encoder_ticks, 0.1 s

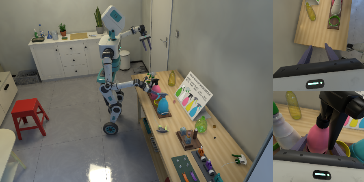R joints 2 36 17 98 -120 58 -28, 568 -428 78, 80 22 -56, 27 -96 0, 86. L joints 98 47 -70 112 -85 86 10, 471 114 310, 33 -34 -88, -83 -54 -10, 56. Torso joints 381. Base. Camera 466 -2089 1239, -6 82 -57, 100 6 -2
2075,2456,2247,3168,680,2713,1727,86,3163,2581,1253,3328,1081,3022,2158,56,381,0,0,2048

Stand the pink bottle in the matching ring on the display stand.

2068,2449,2244,3159,681,2700,1715,81,3163,2581,1253,3328,1081,3022,2158,56,381,0,0,2048
